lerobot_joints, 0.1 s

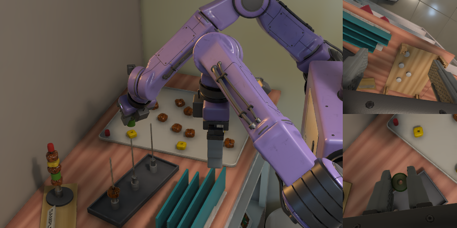R joints 138 4 20 92 -46 -62 -56, 603 -234 187, 32 -44 -84, -81 -59 0, 24. L joints 152 49 70 116 94 124 -159, 342 165 402, 0 0 -100, 0 100 0, 94. Torso joints 819. Base. Camera 313 1070 1089, 11 -82 -56, -99 -11 -3
{"right_j1.pos": 138.3, "right_j2.pos": 3.6, "right_j3.pos": 19.9, "right_j4.pos": 91.8, "right_j5.pos": -46.3, "right_j6.pos": -62.0, "right_j7.pos": -56.3, "right_grip.pos": 26, "left_j1.pos": 151.8, "left_j2.pos": 49.3, "left_j3.pos": 69.8, "left_j4.pos": 116.1, "left_j5.pos": 93.9, "left_j6.pos": 123.6, "left_j7.pos": -159.4, "left_grip.pos": 100, "t1.pos": 818.8, "forward.pos": 0.0, "left.pos": 0.0, "turn_left.pos": 0.0}

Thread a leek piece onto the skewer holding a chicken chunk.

{"right_j1.pos": 139.1, "right_j2.pos": 2.2, "right_j3.pos": 27.0, "right_j4.pos": 90.3, "right_j5.pos": -47.3, "right_j6.pos": -62.4, "right_j7.pos": -63.3, "right_grip.pos": 23, "left_j1.pos": 151.8, "left_j2.pos": 49.4, "left_j3.pos": 69.8, "left_j4.pos": 116.0, "left_j5.pos": 93.9, "left_j6.pos": 123.7, "left_j7.pos": -159.5, "left_grip.pos": 100, "t1.pos": 818.5, "forward.pos": -0.1, "left.pos": 0.0, "turn_left.pos": 0.0}
